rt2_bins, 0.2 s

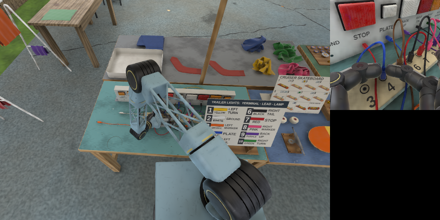R 642 183 909, 69 -64 -33, -68 -73 -1, 5, tips 0 -18 158, 30 101 173, 0 11 160, -30 102 173. Base. Head -2 57. Camera 11 202 1910, 55 -2 -84, -3 -100 0

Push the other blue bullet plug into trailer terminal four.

0 128 128 128 128 128 128 216 128 122 130 128 134 124 128 137 130 128 133 124 128 128 128 128 128
